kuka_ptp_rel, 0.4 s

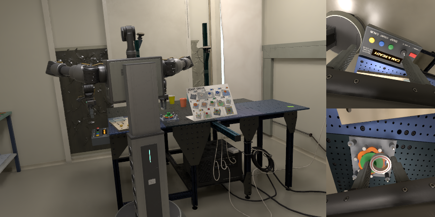R joints 95 49 -115 112 -69 -4 51, 460 -347 116, 0 0 -100, 98 18 0, 43. L joints 101 39 -118 127 -68 -5 85, 413 265 149, 0 0 -100, 100 0 0, 102. Torso joints 791. Base. Camera -1632 426 574, 92 -34 -20, -36 -93 -7

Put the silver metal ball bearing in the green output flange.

R: PTP_REL {A1 -2.06, A2 4.86, A3 -0.95, A4 2.24, A5 1.41, A6 -3.13, A7 -2.98}
R: GRIP(31.7)
L: PTP_REL {A1 0.02, A2 0.12, A3 -0.01, A4 0.00, A5 0.02, A6 0.02, A7 -0.12}
